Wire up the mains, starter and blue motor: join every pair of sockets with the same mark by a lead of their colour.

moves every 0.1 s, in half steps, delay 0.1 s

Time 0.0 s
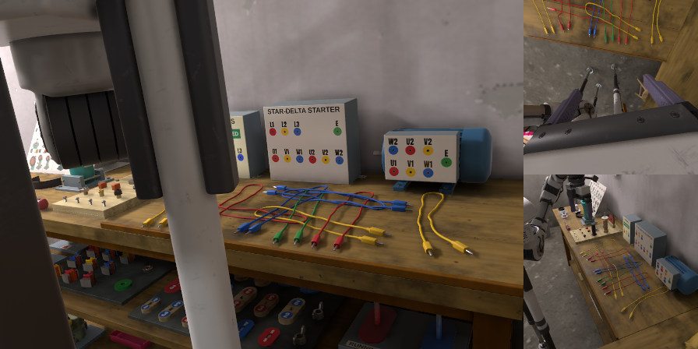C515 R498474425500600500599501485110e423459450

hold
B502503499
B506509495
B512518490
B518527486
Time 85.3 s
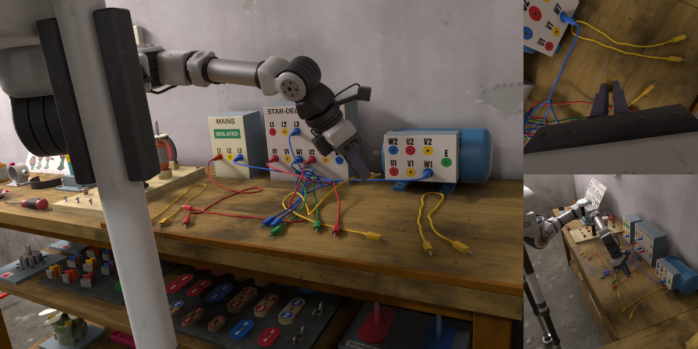C515 R541562459549587511523500403010e431498494

R458472603500460500500
R456476605500460500500
R459482607500458500500
R461490606500456500500
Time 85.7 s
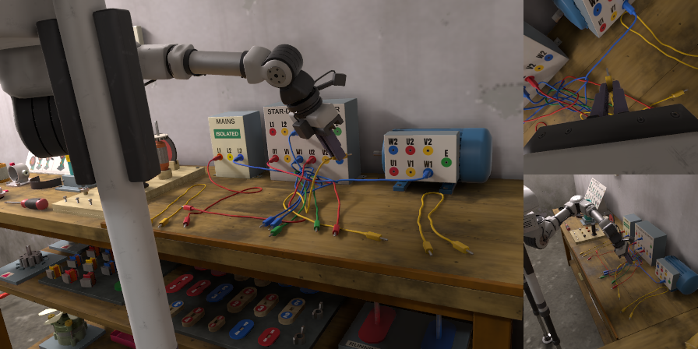C515 R533557478544587523547500412010e422496493

R465506607500456500500
R469522606502456500500
R477542595502460500500
R488560580502464502500
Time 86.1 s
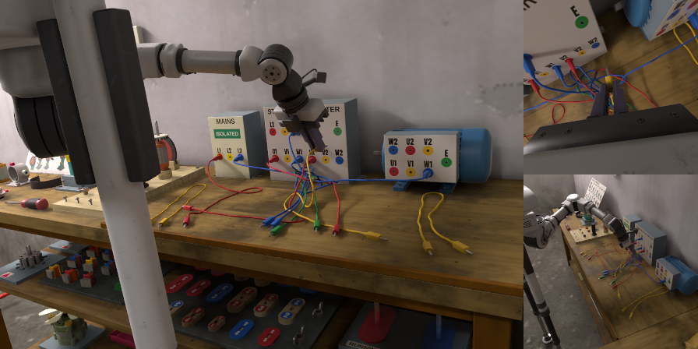C515 R526558500535587536572499430010e417495493

R498566560500472502500
R506556538500482500500
R506538517500492500500
R503518505
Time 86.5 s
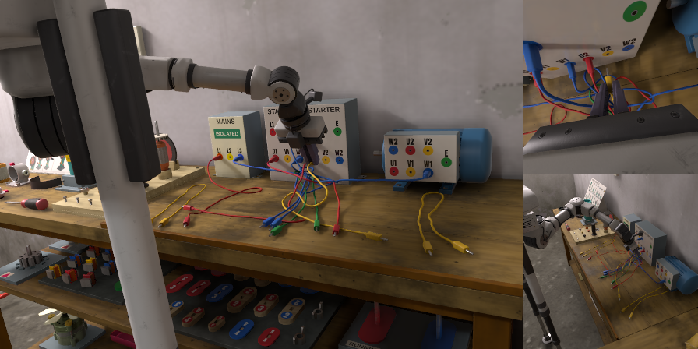C515 R526571513527587542585500447010e422502494

hold
hold
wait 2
R511496506502498500500e504506501
R521494512
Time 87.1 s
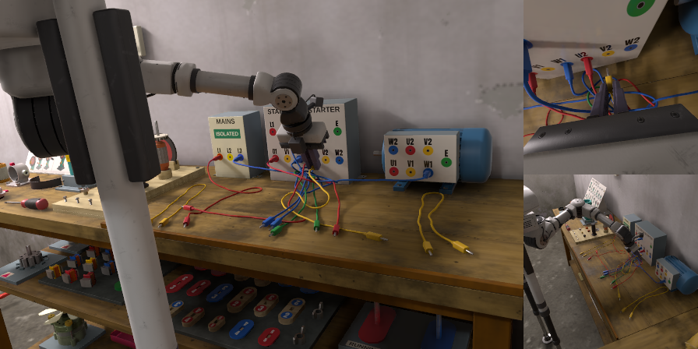C515 R526572514526587543585500447010e422503494

R521494514
R515496513
R509498513500502498500
R508500509
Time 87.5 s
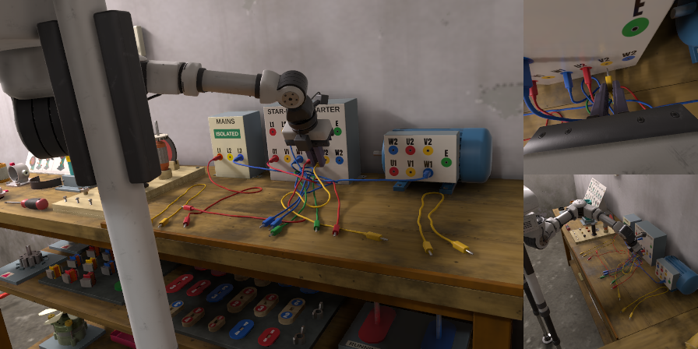C515 R529571516526586544585501448010e425503494

R506500509
R506500509
R504500509
R506500509
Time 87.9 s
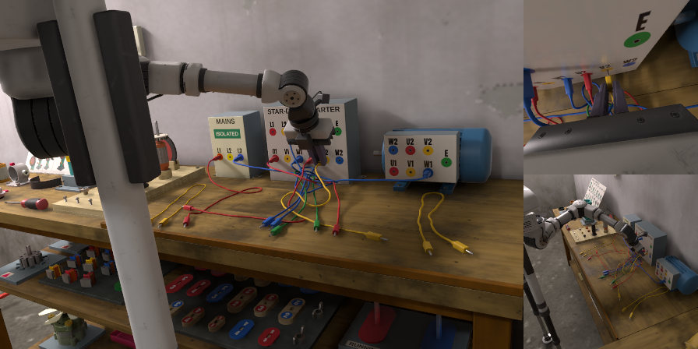C515 R531571518527586543585500447010e426504494

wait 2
R500500502
hold
R501500504
R504500507502500500500
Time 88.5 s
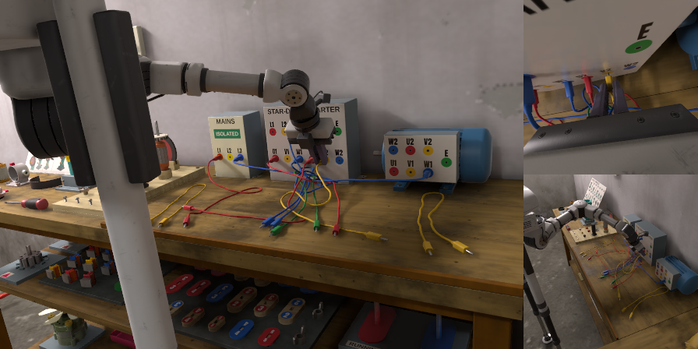C515 R531571519527586543585500447010e427504494

R506500511
R509502514
R512502520504500497500
R512502520
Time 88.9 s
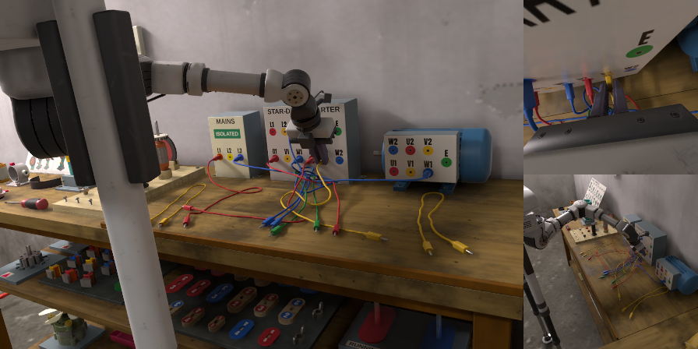C515 R532571520527586543585500447010e428504494

R515504525
hold
hold
R510502518
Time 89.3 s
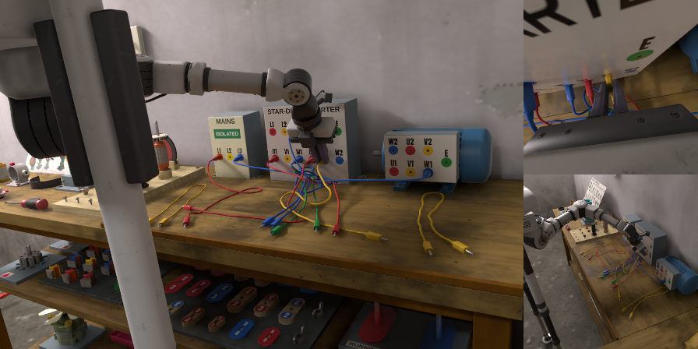C515 R532571521526587543585500447010e428504494

R504502509504500497500
hold
R504502509
hold
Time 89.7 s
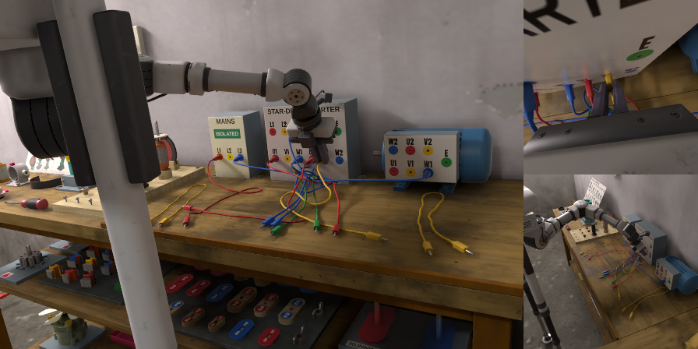C515 R532571521526587543585500447010e428504495

hold
R506502509502500498514
hold
hold
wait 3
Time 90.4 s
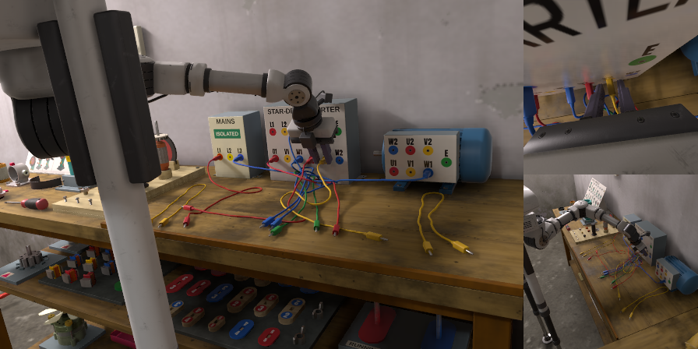C515 R533571522527586543585500448024e428504495

R494488493502496500500
R488470482500486500500
R483448467500474500500
R478432453500460500500
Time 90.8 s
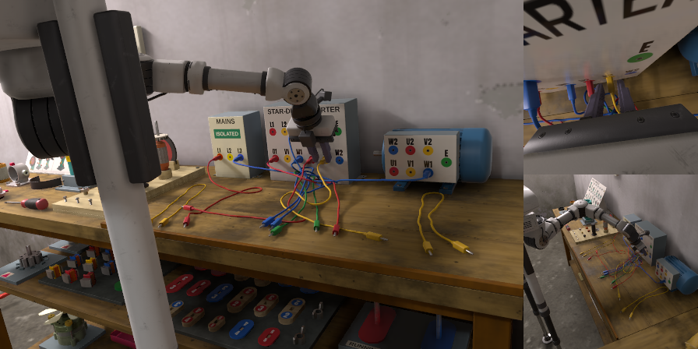C515 R531567519524586545588500453024e428501494

R476426444500450500500
R475430438500440500500
R477442435500436500500e551464488
R483454436498434500500e559476488
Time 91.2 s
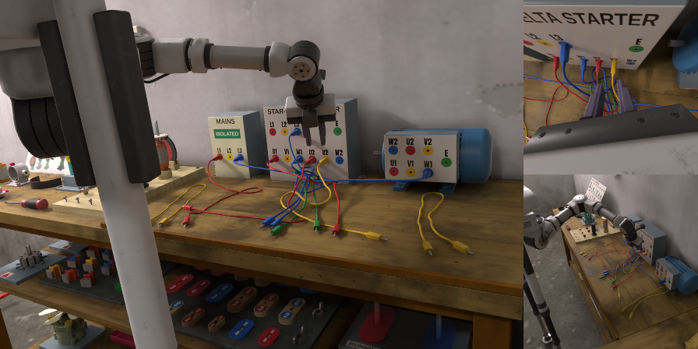C515 R527555510509586551598500482024e432493492

R486468440498432500500e563484487
R488478443498432500500e565494487
R493488444500432502500e563482481
R495496446500432500500e562474475
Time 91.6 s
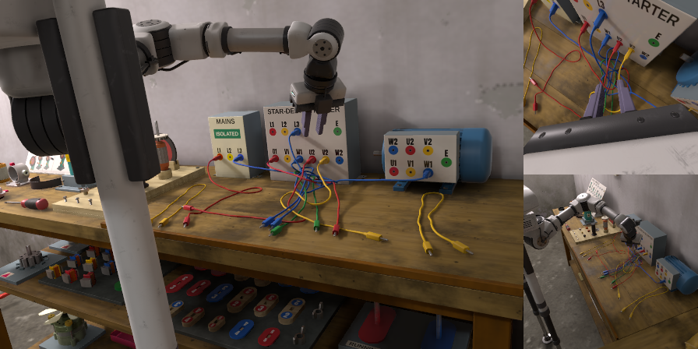C515 R524547497486586549596499529024e444489490

R498500449500434500500e556480476
R498506451498434500500e550480475
R501512453500434500500e547492480
R503516453500434500500e544506485
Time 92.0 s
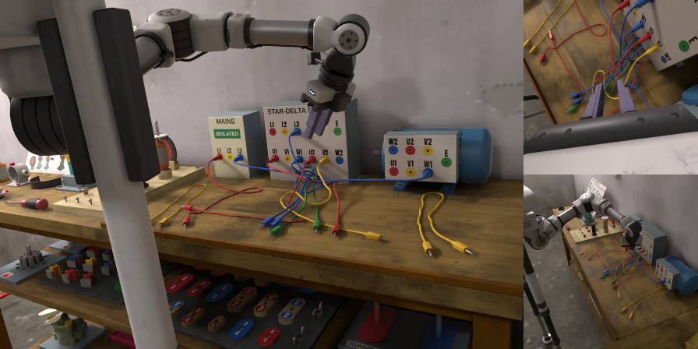C515 R523547487465586537572500569024e456485485

R504522452500434500500e536506486
R505526454500432498500e530498486
R505528456500432498500e523506491
R505528456500434500500
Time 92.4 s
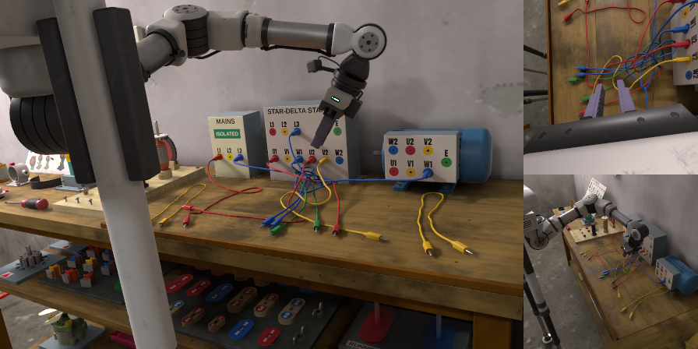C515 R523551477452586517533500595024e464485482

R505530456500434500500
R505530456500434500500
R505530456500434498500
R505532454500434498500
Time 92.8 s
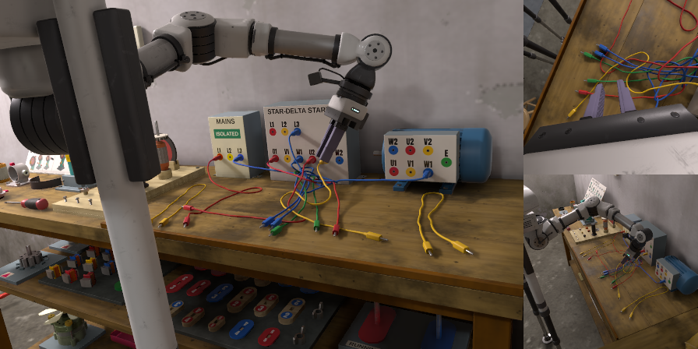C515 R524557468450586493486500599024e466489482

R505532454500434498500
R505532454500434500500
R505534456500434500500e467520519
R503536454500434500500e462524522
